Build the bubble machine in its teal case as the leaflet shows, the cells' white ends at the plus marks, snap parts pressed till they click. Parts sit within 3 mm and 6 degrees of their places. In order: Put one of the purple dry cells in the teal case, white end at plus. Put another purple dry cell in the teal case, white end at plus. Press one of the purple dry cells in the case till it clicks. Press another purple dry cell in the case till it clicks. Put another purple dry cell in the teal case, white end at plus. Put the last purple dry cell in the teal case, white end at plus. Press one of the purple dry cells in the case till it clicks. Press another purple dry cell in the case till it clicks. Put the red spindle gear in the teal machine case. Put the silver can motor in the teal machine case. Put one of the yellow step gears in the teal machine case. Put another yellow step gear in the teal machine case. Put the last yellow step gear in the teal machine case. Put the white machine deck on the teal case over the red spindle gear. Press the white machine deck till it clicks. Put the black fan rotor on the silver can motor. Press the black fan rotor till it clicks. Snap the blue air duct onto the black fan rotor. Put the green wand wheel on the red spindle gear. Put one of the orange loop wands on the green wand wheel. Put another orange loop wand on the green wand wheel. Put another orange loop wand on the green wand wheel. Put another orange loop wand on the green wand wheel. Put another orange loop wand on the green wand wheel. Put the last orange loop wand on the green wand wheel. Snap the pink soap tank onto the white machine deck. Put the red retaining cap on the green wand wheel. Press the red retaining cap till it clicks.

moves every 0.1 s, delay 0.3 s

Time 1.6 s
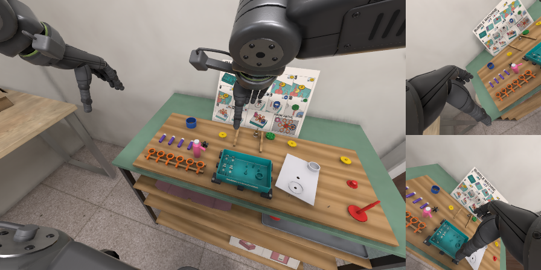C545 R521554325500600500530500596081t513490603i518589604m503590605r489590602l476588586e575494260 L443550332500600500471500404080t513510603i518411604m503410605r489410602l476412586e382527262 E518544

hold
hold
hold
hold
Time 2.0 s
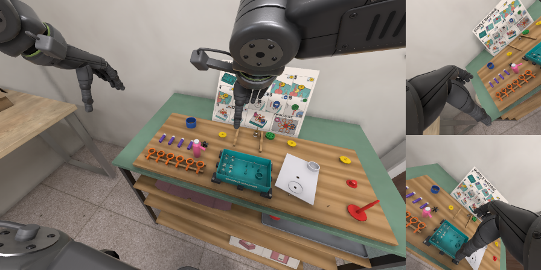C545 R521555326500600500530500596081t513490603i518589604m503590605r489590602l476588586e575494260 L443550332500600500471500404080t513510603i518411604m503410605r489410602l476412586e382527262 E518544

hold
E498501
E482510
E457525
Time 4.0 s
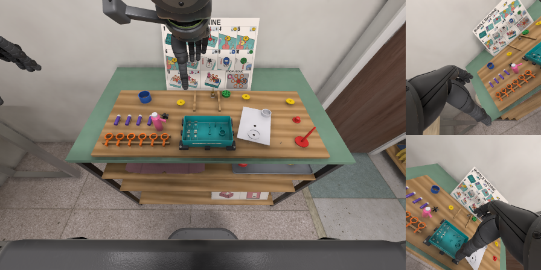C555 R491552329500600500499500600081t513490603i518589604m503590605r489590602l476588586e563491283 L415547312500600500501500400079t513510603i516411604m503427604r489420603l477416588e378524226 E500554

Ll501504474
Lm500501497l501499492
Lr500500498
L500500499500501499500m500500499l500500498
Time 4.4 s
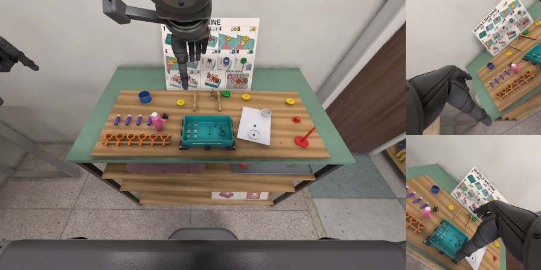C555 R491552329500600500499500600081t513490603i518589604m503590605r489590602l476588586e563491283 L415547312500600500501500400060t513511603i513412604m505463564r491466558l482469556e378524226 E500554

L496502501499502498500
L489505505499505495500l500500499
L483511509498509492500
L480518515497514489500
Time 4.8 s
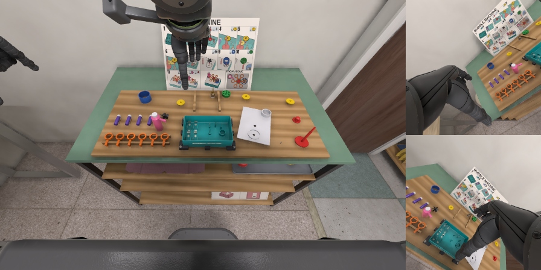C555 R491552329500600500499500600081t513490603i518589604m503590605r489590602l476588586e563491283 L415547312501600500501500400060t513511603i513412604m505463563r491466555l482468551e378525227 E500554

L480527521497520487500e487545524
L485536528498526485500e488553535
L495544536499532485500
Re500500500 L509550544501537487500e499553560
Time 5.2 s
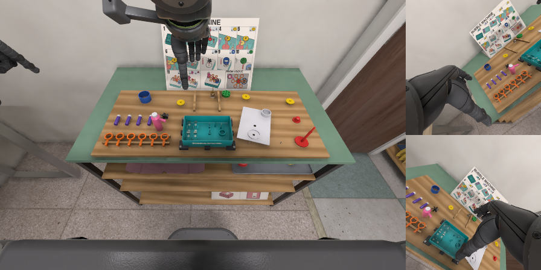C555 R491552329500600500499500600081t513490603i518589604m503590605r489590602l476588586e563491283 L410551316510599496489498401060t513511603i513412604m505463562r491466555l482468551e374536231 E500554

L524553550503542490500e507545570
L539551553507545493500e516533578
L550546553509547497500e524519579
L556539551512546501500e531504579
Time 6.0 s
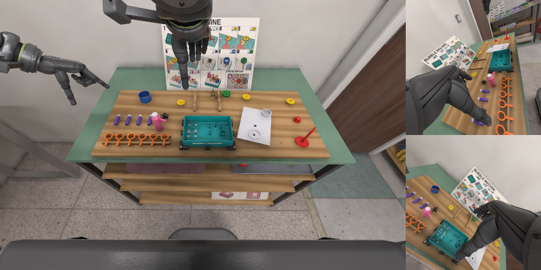C555 R491551329500600500499500600081t513490603i518589604m503590605r489590602l476588586e563491282 L424581345522596484416511447060t513511603i513412604m505463562r491466555l482468551e381558274 E500554

L524501523512524510500e531477533
L516498516510517508500e523482523
L510497510507510505500e515486514
L505498504504505503500e508492507
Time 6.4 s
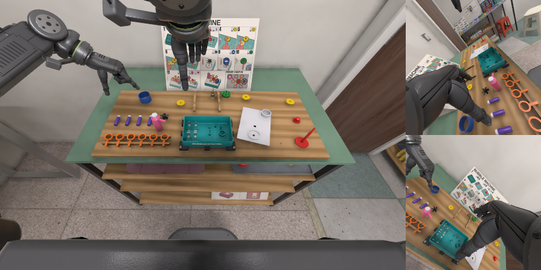C555 R491552329500600500499500600081t513490603i518589604m503590605r489590602l476588586e563491282 L436586357507600493401506487060t513511603i513412604m505463562r491466555l482468551e393550290 E500554

hold
hold
hold
hold
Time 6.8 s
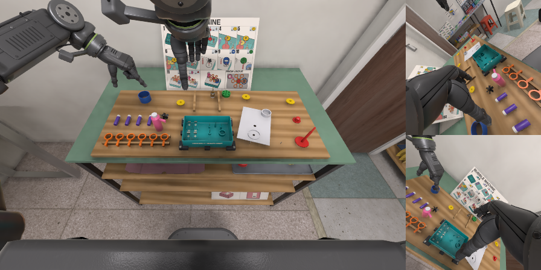C555 R491551329500600500499500600081t513490603i518589604m503590605r489590602l476588586e562491282 L439586361500600500400500499060t513511603i513412604m505463562r491466555l482468551e396547293 E500554

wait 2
L502498498
hold
L502498498
hold
L501499498
hold
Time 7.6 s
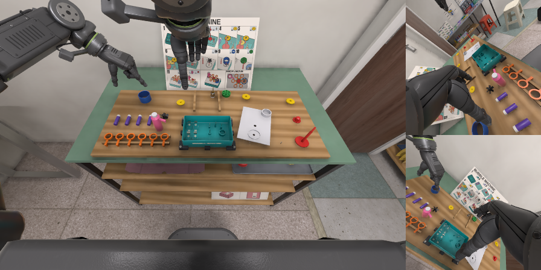C555 R491551329500600500499500600081t513490603i518589604m503590605r489590602l476588586e563491282 L439586361500600500400500499060t513511603i513412604m505463562r491466555l482468551e396546293 E500554

hold
Rm500499500
Ri498500500m500484499r500491501l500498501
Ri496500500m500463488r500464495l502480506
Ri496500500m501453468r502447473l505455497
Ri497500500m502465463r502458456l506449473
Rm501485474r502481463l503469461
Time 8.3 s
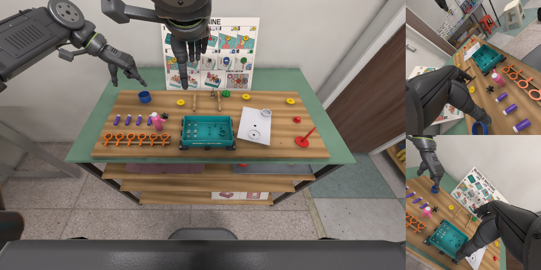C555 R491551329500600500499500600081t513490603i517589604m503579605r489584603l477586587e563491282 L439585361500600500400500499060t513511603i513412604m505463562r491466555l482468551e396546293 E500554

Rl501490471
Rm500499495l500500487
Rm500500496r500500496l501500495
R506501499500498500500t500506501i500495501
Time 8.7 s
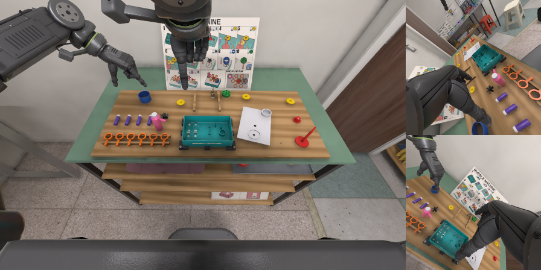C555 R491551329500600500499500600061t513490603i513589604m505537567r491533560l482532558e563491282 L439585361500600500400500499060t513511603i513412604m505463562r491466555l482468551e396546293 E500554

R514505500500495500500t500511501i500489501
R529510501500490500500t500512501i500488501
R545516503500485500500t500512500i500487500
R557521503500481500500t500512500i500487500e567524498
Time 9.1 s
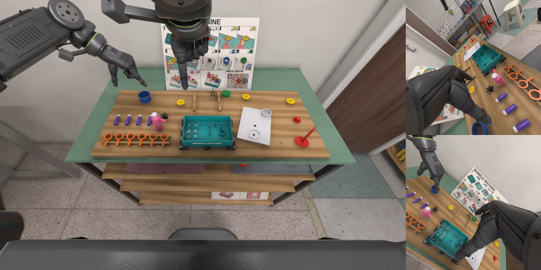C555 R492552329500600500498500600055t513493604i513585605m505537563r491533556l482532550e565491282 L439585361500600500400500499060t513511603i513412604m505463562r491466555l482468551e396546293 E500554

R564524504500478500500t500512500i500488500e573531494
R566525503500477500500t500507500i500495500e574538489
R566525503500477500500t501521496i502481496m501500498r500501498l500501498e573545484
R566526503500477500500t500501500i500498500m501500500r500501500l500501500e568551480
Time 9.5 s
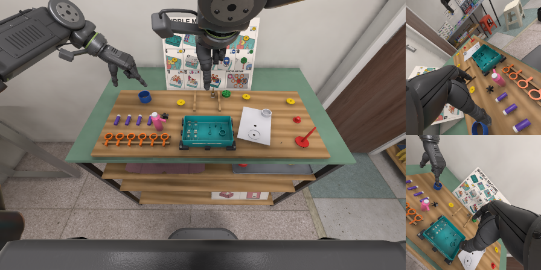C555 R506557330500600500481500598031t513508605i513568605m505537563r491533556l482532550e584498282 L439585361500600500400500499060t513511603i513412604m505463562r491466555l482468551e396546293 E500554

R566526504500477500500t500502500i500497500e562554475
R565527504500476500500t499494501i498507501m500500501r500500501l500500501
R565527504500476499500
R565527504500476499500e538559473
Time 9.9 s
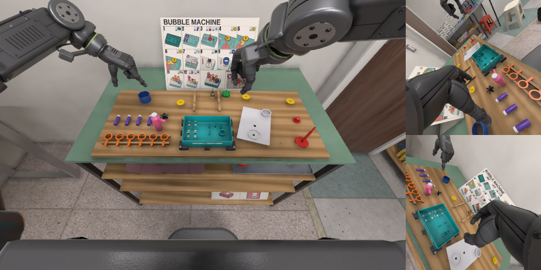C555 R527566332500600500456500590014t513520604i514557604m506536562r492534555l482533549e608514276 L439586361500600500400500499060t513511603i513412604m505463562r491466555l482468551e396547293 E500554

R564529504500477499500e530554474
R563530504500477499500e522544476
R561530504501477499500e515533479
R552527503501480499500e509521485
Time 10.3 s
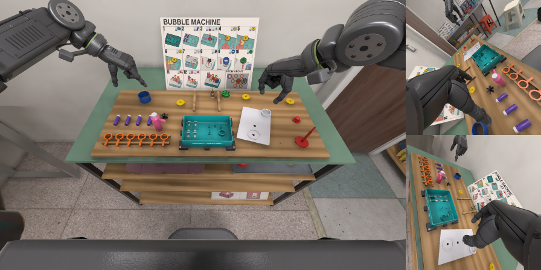C555 R548575334499600500433500574020t512517604i512562605m506537562r492534556l482533550e622533267 L439585361500600500400500499060t513511603i513412604m505463562r491466555l482468551e395547293 E500554

R540521502501484500500
R525513501500490499500
hold
R504502500500498499500
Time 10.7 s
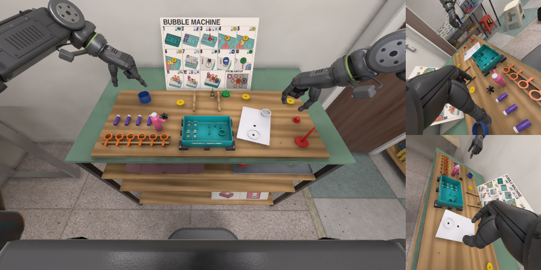C555 R567584336499600500417499556020t512517604i512562605m506537562r492534556l482533550e626542260 L439585361500600500400500499060t513511603i513412604m505463562r491466555l482468551e395547293 E500554

hold
hold
hold
hold
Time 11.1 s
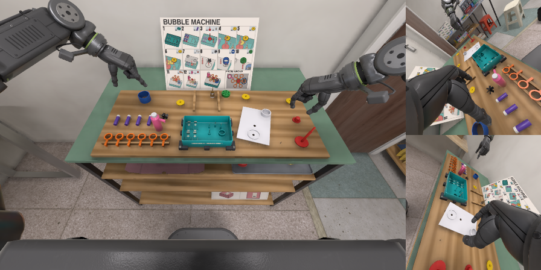C555 R572587336500600500414500550020t512517604i512562605m506537562r492534556l482533550e626543260 L439585361500600500400500499060t513511603i513412604m505463562r491466555l482468551e395546293 E500554

hold
hold
R499498498
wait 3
L500501499i500501500
L502512499t500494501i500506501e502502503
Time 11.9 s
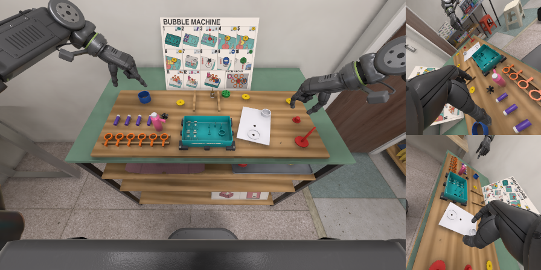C555 R572587336500600500414500550020t512517604i512562605m506537562r492534556l482533550e626543260 L439585361500600500400500499060t513511603i513412604m505463562r491466555l482468551e395546293 E500554

L504525500t500489501i500511501e503504504
L507543500t500488501i500510500e503513504
L509557500t500487500e505522507
L510566500t500488500i500507499e507527507
L510566500t500488500i500509500e509528508
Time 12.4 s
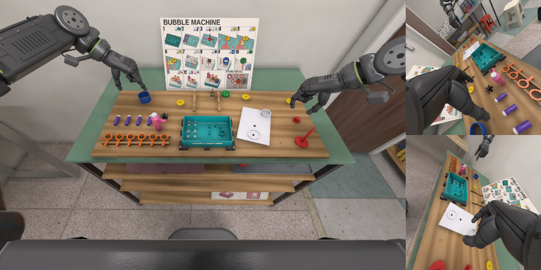C555 R572587336500600500414500550020t512517604i512562605m506537562r492534556l482533550e626543260 L440593362500600500400500499044t513501605i513425606m505463562r491466555l482468551e396548293 E500554

L509555500t500494500i500507500
L506540499t500489499i500510499m500500499l500499499
L504522499t500501500i500502500m501500500
Lt500498500i500502500
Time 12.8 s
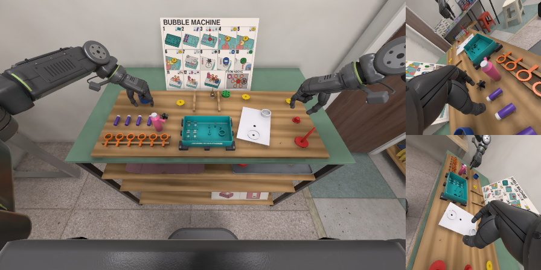C555 R572587336500600500414500550020t512517604i512562605m506537562r492534556l482533550e626543260 L444614362500600499400500499026t513487605i513434606m505463562r491466555l482468551e398557295 E500554

L500503499t501487497i502516496m500500499r500500499l501500499
Lt500499500i500501500m499500500r500500501l501500500
Lr500500501
Lm500500501
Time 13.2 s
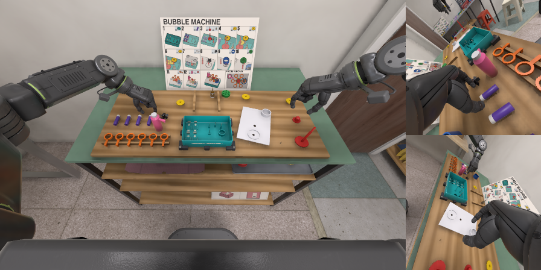C555 R572587336500600500414500550020t512517604i512562605m506537562r492534556l482533550e626543260 L445619362500600500400500499016t513481604i513442605m506463562r491466555l482467550e399559296 E500554

hold
hold
hold
hold
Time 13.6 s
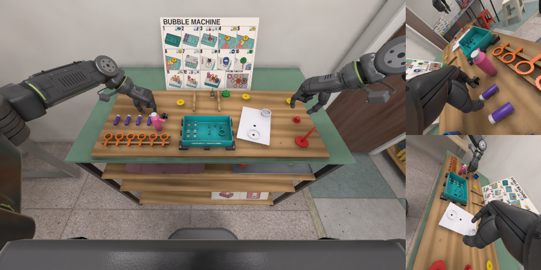C555 R572587336500600500414500550020t512517604i512562605m506537562r492534556l482533550e626543260 L445619362500600500400500499020t513484604i513438605m505463562r491466556l482467550e399559296 E500554

L499499499
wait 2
L498507499t500494500i499505500
L498515499
L498519499i500506500
L499516499t500495500i501506500
L500510499t500496500i501506500
Lt500496500i500506500
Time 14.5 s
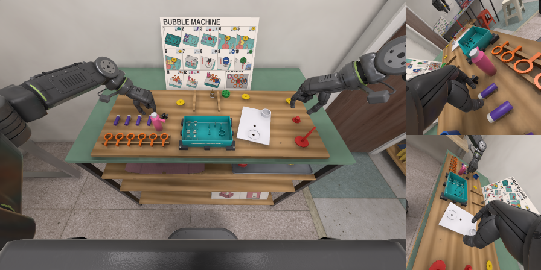C555 R572587336500600500414500550020t512517604i512562605m506537562r492534556l482533550e626543260 L444622362500600500400500499013t513479604i512442606m505463562r491466556l482467550e399561296 E500554

L500501499t500496500i500503500
Lt500496500i500500499
Lt500496500i500500499
Lt500495500
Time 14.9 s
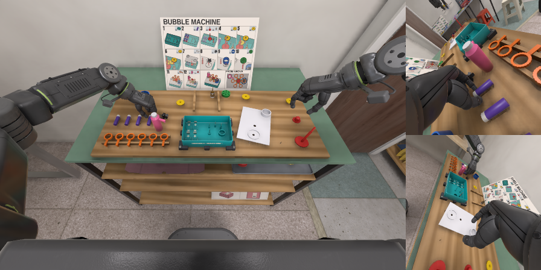C555 R572587336500600500414500550020t512517604i512562605m506537562r492534556l482533550e626543260 L444626362500600500400500499006t513474604i513448606m505463562r491466556l482467550e400563296 E500554

Lt500497499i501506499
Lt501492497i502512497m500500498r500500498l500500499
Lt501487494i503517494m500500497l500500498
L500498499r500500497
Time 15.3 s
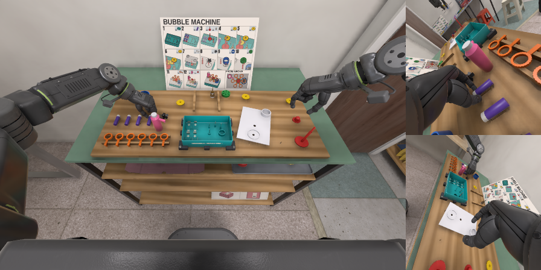C555 R572587336500600500414500550020t512517604i512562605m506537562r492534556l482533550e626543260 L444626362500600500400500499003t513471605i513447605m505463563r491466556l482467550e400563296 E500554

L499490498500500501500t501486495m500500497l501500498
R499499498 L499478498500500502500r500500498l501500498
L500462499500500506500m500500497r500500498e498475500
L502449499500500510500r500500498l500500498e500466503
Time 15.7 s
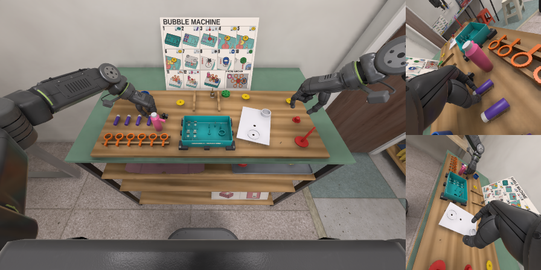C555 R572587336500600500414500550020t512517604i512562605m506537562r492534556l482533550e626543260 L444626362500600500400500499001t513471604i514450605m505463560r491466553l482467548e400562296 E500554

L508441496500500513500e503460503
L516442491500500514500t502486495m500500498r500500498l500500498
L530454483500500515500
L544469476500500515500
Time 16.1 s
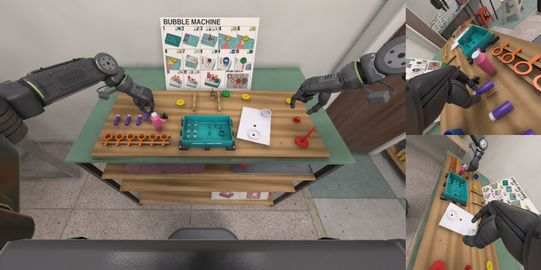C555 R572587336500600500414500550020t512517604i512562605m506537562r492534556l482533550e626543260 L444613362493600500400493499001t512471604i514450605m505463557r492466551l482467546e399553296 E500554

L554486471499500516500t503486495m500500498r500499498l500499499
L559498468499500515500e529479516
L559509467500500515500e536481519
L558517468500500515500
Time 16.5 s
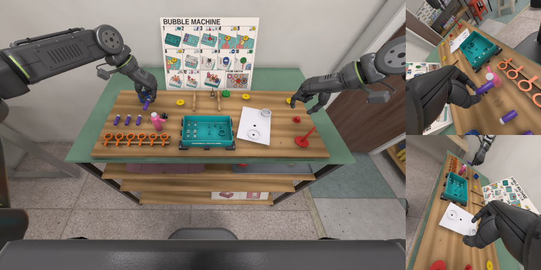C555 R572587336500600500414500550020t512517604i512562605m506537562r492534556l482533550e626543260 L454599357476597500403476499001t512471604i514450605m505463555r492466549l482467544e403543298 E500554

L554528470500500515500
L548537473500500515500
L540542477500500514500
L532542482501500512500e546511516
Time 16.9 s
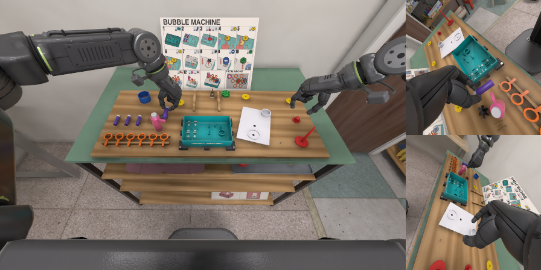C555 R572587336500600500414500550020t512517604i512562605m506537562r492534556l482533550e626543260 L473602347458591500409458499002t513471604i514450605m505463553r492466548l482466543e415538305 E500554

L520537487501500508500e534512511
L509529492
L502518496
hold
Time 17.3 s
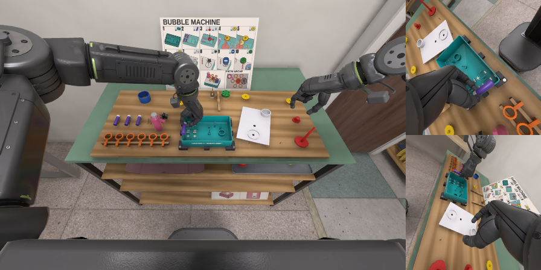C555 R572587336500600500414500550020t512517604i512562605m506537562r492534556l482533550e626543260 L486615340444583499417444499002t513471604i514450605m505463553r492466548l482466543e430541311 E500554

hold
hold
hold
hold
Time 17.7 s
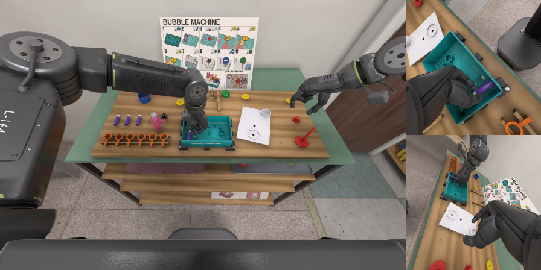C555 R572587336500600500414500550020t512517604i512562605m506537562r492534556l482533550e626543260 L487621339442582499418442499002t513471604i514450605m505463553r492466548l482466543e432543312 E500554

hold
hold
L497504499500499500500
L494508500500497500500
L494508500
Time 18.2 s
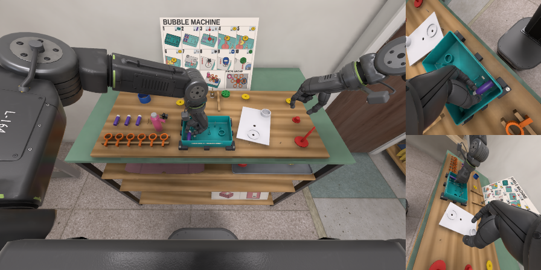C555 R572587336500600500414500550020t512517604i512562605m506537562r492534556l482533550e626543260 L487621339443582500418443499002t513471604i514450605m505463553r492466548l482466543e432543312 E500554

hold
hold
Lt503486495i501514495m500499499r500499499l500499499
hold
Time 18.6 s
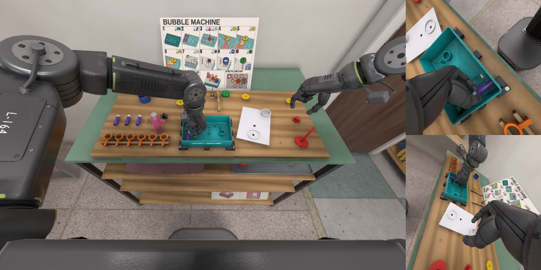C555 R572587336500600500414500550020t512517604i512562605m506537562r492534556l482533550e626543260 L486624339443582498418443497002t513471604i514450605m505463553r492466548l482466543e431544312 E500554

hold
Lt502493498i501507498
L499501499t500499500i501500500m500501501r500501501l500501501
Lt500501500i500499500
Lt500501500i500498500
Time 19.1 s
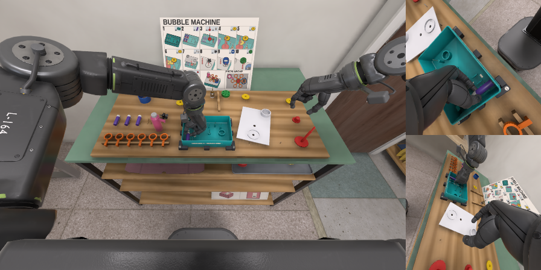C555 R572587336500600500414500550020t512517604i512562605m506537562r492534556l482533550e626543260 L486624339443582498418443497002t513471604i513450605m505462552r492465547l481465542e431544312 E500554

hold
L500498499
L502491499i500498500
L504481499i500498500
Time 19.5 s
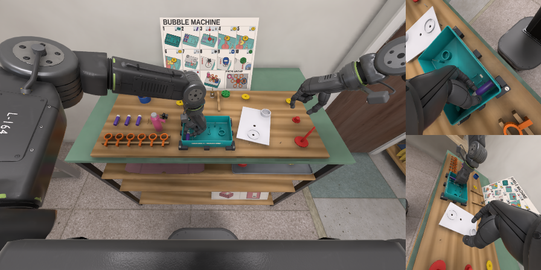C555 R572587336500600500414500550020t512517604i512562605m506537562r492534556l482533550e626543260 L486624339443582498418442497004t513473604i514449605m506463553r492466548l481466543e431544312 E500554

L501472500500500498500t500501500
L493466502500500496500m500500504r500500503l501501502
L478462506500500492500m500500505r500501503l501501505e467484488
L462460509500500488500t500501500i499500500m500500506r500500506e453485482
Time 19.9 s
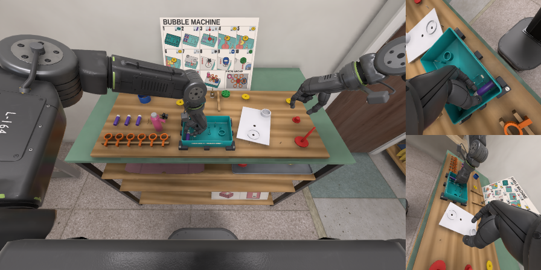C555 R572587336500600500414500550020t512517604i512562605m506537562r492534556l482533550e626543260 L487621339443582498418443497005t513473604i514447605m506463553r492466548l481466543e431542311 E500554

L450461512500500485500r500500504l500501502
L443465513500501484500m500500504l500500501
L439471515500501484500m500500502r500500502l500500501
L437477515500501485500m500500502
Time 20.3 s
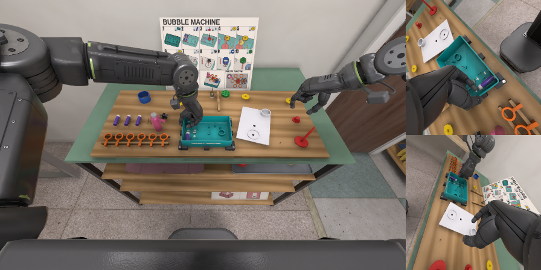C555 R572587336500600500414500550020t512517604i512562605m506537562r492534556l482533550e626543260 L480609341451587498413451497006t513474604i513447605m506463559r492466553l482467548e417537306 E500554

L435488516500501485500l500500502e456514470
L436500516500501484500
L440517515500500484500
L446532513500500484500
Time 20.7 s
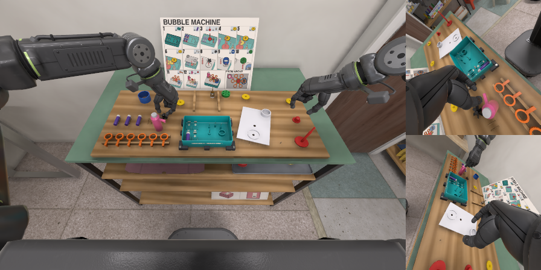C555 R572587336500600500414500550020t512517604i512562605m506537562r492534556l482533550e626543260 L461599346468595499405468498007t513475604i513447605m506464562r492466555l482467549e399541296 E500554

L454543510500500485500
L462547508500501486500
L472541506501501489500e497525497
L480531503501500492500
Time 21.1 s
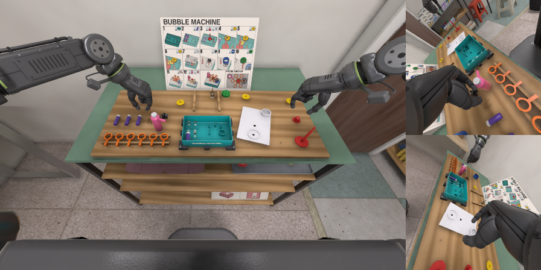C555 R572587336500600500414500550020t512517604i512562605m506537562r492534556l482533550e626543260 L443605351486599499401486499007t513475604i513447605m506464562r492466555l482467550e391550289 E500554

L489517501
hold
hold
hold
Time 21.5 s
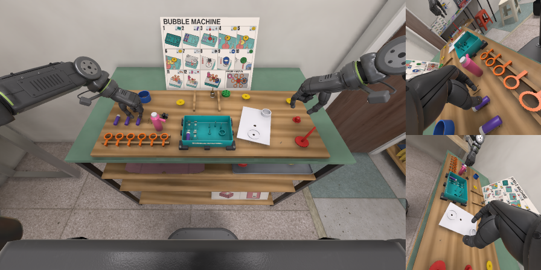C555 R572586336500600500414500550020t512517604i512562605m506537562r492534556l482533550e626543260 L434618353499600500400499499007t513475604i513447605m506464562r492466555l482467550e390557287 E500554

hold
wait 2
L500507499t500503500i500497500
L500513499500501499500
L500517499t500503500
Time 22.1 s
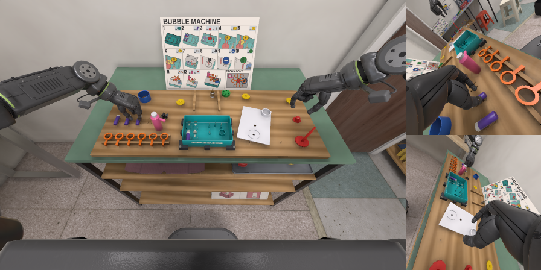C555 R572586336500600500414500550020t512517604i512562605m506537562r492534556l482533550e626543260 L433619353500600500400500499007t513475604i513447605m506464562r492466555l482467550e390557287 E500554

L500515499
L500510499
hold
hold
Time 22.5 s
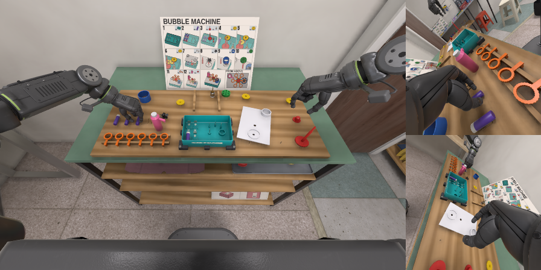C555 R572586336500600500414500550020t512517604i512562605m506537562r492534556l482533550e626543260 L433623353500600500400500500011t513478604i513444605m506463562r492466555l482467550e390559288 E500554

hold
L500500499t500497500i500502500
L500501499t500495500i500504500
Lt500495500
Lt500496500i500504500
Lt500496500i500504500
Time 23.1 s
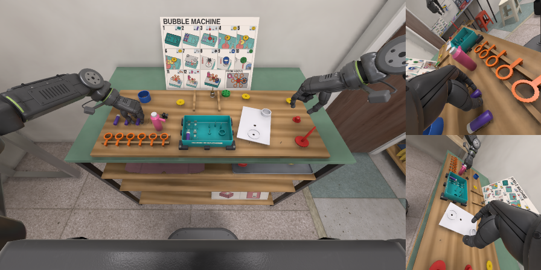C555 R572586336500600500414500550020t512517604i512562605m506537562r492534556l482533550e626543260 L433625353500600500400500500010t513477604i513445605m506463562r492466555l482467550e391560288 E500554

Lt500501500i501504500
Lt500496499i500503499
L500498499t501490497i502508497m500500498r500500498l501500498
L501490499500500501500t501485495i502513495m500500497
